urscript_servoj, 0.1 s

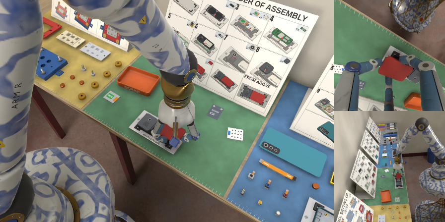R joints 5 26 -4 125 4 30 -108, 425 -50 49, 0 1 -100, -10 99 1, 46, tips 0 -26 145, 30 16 146, -29 15 146. Torso joints 538. Base. Camera 141 -272 647, 44 39 -81, 65 -76 -1
servoj([0.0860, 0.4455, -0.0640, 2.1817, 0.0681, 0.5174, -1.8775])
rq_move(172)
set_thumb([0.000, -0.026, 0.145])
set_index([0.030, 0.016, 0.146])
set_middle([-0.029, 0.015, 0.146])
set_torso([0.538])
set_base([0.000, 0.000, 0.0000])

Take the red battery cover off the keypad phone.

servoj([0.1687, 0.4827, -0.0959, 2.1421, 0.0997, 0.5218, -2.0095])
rq_move(199)
set_thumb([0.000, -0.023, 0.144])
set_index([0.002, 0.012, 0.136])
set_middle([-0.002, 0.013, 0.136])
